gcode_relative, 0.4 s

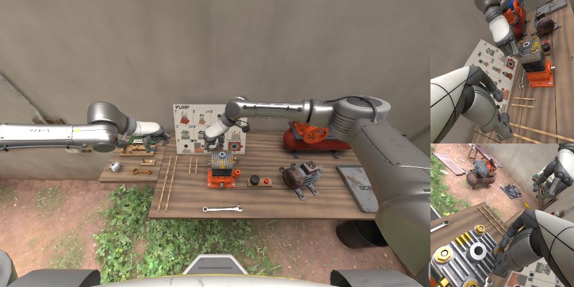R 590 5 218, 0 -1 -100, -30 95 -1, 0, tips 18 39 122, 20 63 123, 7 47 75, -11 44 66. L 550 235 278, 0 0 -100, -61 79 0, 13, tips 16 -30 122, 18 -72 123, 7 -47 80, -11 -43 71. Base. Head 0 49. Camera 136 2 781, 66 0 -75, 0 -100 0

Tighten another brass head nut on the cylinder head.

T1 G91 G1 X-0.2 Y-0.3 Z0.5 A0.2 B0.1 C-9.8 S0.0
T1 M100 (thumb) 0.1 -0.2 0.1
T1 M100 (middle) 0.0 0.1 -4.0
T1 M100 (ring) 0.0 1.3 -3.7
T2 G91 G1 X0.0 Y0.0 Z0.0 A0.0 B0.0 C0.0 S13.8
